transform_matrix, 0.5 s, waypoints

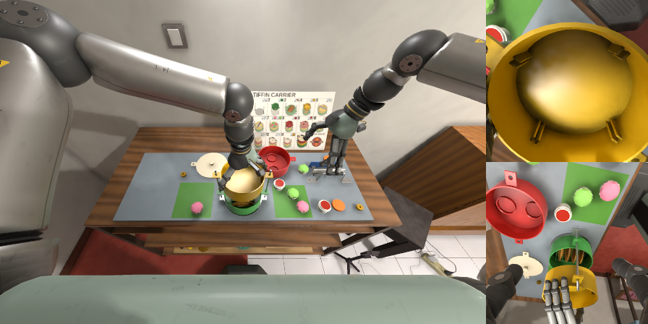R 506 -245 283, -3 38 -92, -97 -25 -6, 96, tips 0 -57 145, 23 100 131, 0 56 146, -23 102 129. L 459 -3 197, 4 -5 -100, -58 82 -6, 126, tips 0 92 133, 23 -81 142, 0 -84 140, -23 -80 143. Base. Head 0 52. Camera 130 -2 695, 61 0 -79, 0 -100 0
right matrix: 0.253 -0.967 -0.035 0.506 -0.892 -0.247 0.379 -0.245 -0.375 -0.065 -0.925 0.283; gripper: 0.096; thumb: 0.000 -0.057 0.145; index: 0.023 0.100 0.131; middle: 0.000 0.056 0.146; ring: -0.023 0.102 0.129
left matrix: -0.817 -0.576 0.042 0.459 -0.577 0.815 -0.048 -0.003 -0.007 -0.064 -0.998 0.197; gripper: 0.126; thumb: 0.000 0.092 0.133; index: 0.023 -0.081 0.142; middle: 0.000 -0.084 0.140; ring: -0.023 -0.080 0.143
base: 0.000 0.000 0.000
head: -0.001 0.907

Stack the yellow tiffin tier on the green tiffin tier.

right matrix: 0.253 -0.967 -0.035 0.506 -0.892 -0.248 0.379 -0.244 -0.375 -0.065 -0.925 0.283; gripper: 0.097; thumb: 0.000 -0.058 0.145; index: 0.023 0.103 0.128
left matrix: -0.817 -0.575 0.048 0.459 -0.577 0.816 -0.047 -0.003 -0.013 -0.066 -0.998 0.137; thumb: 0.000 0.072 0.144; index: 0.023 -0.068 0.146; middle: 0.000 -0.072 0.145; ring: -0.023 -0.068 0.148
base: 0.001 0.001 0.001
head: 0.001 0.907
